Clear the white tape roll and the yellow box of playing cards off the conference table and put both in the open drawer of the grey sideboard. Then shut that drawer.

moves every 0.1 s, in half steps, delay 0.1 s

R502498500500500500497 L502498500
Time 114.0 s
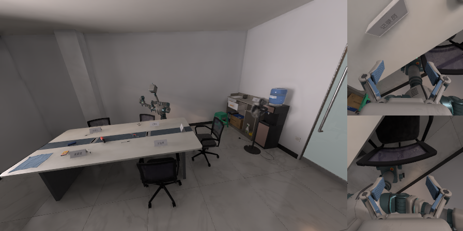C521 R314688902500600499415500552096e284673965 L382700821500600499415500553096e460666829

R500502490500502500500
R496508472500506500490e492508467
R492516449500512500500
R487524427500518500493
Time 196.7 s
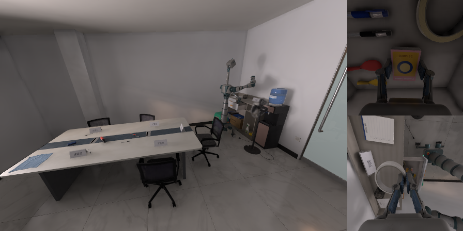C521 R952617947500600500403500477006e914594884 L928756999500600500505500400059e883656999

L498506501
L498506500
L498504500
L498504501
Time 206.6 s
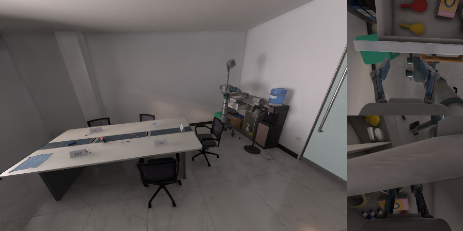C521 R917758983500600500400500504022e914660917 L875731999525597504515500401073e843642999

R499480498
R499456498
R499428498
R499408498
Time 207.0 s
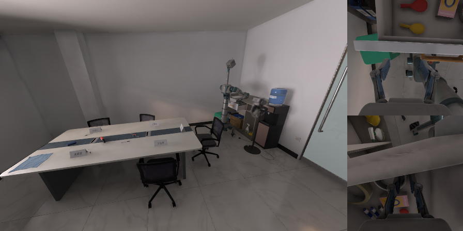C521 R917754983501600500400501504022e915658915 L875731999525597504515500401073e843642999

R500396498
R500392498
R499390498
R499388498
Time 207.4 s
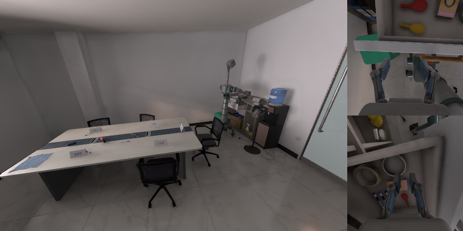C521 R917733983501600500400501504022e920646910 L875731999525597504515500401073e843642999

R499390498e513436489
R500396498e510440492
R500410498e507446496
R499426498e504458499
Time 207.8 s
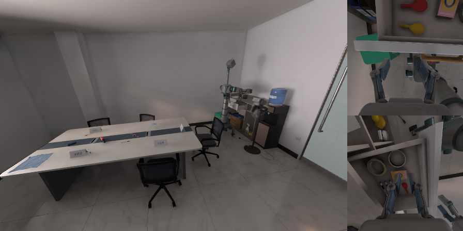C521 R917711983501600501400501504022e922633907 L875731999525597504515500401073e843642999

R499450498
R499476498
hold
hold
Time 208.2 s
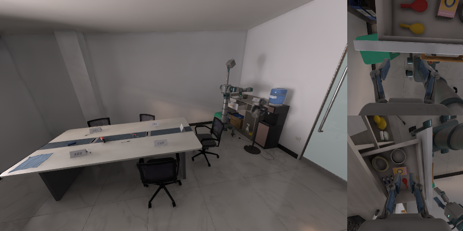C521 R917700983501600500400501504022e923627906 L875731999525597504515500401073e843642999

R499498498500500500524 L500496498
L510496500
R497498497500500500540 L522498501
R499498498500500500530 L529498501
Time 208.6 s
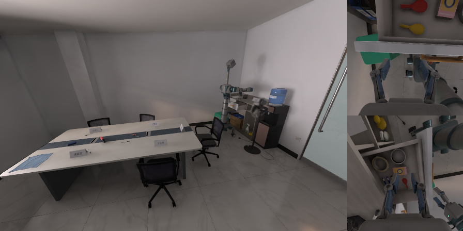C521 R917700983500600500400500504040e923627906 L876731999525597504515500401073e843642999

R499496498500500500535 L533498502
R499496498 L538496503
R499496498500500500519 L548496506
L564498509501500496500e527488490
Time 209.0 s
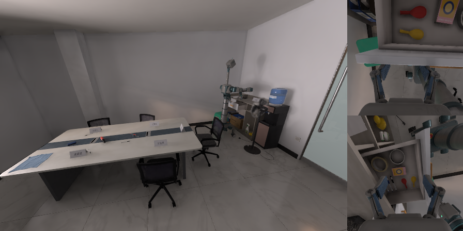C521 R917700983500600500400500504096e923627906 L884731999524597504515500401073e847640999

L578498511501498494500e532488487
L585498513502498492500e532490485
L587496513502500492500e530492485
L587496513500500490500e531492483
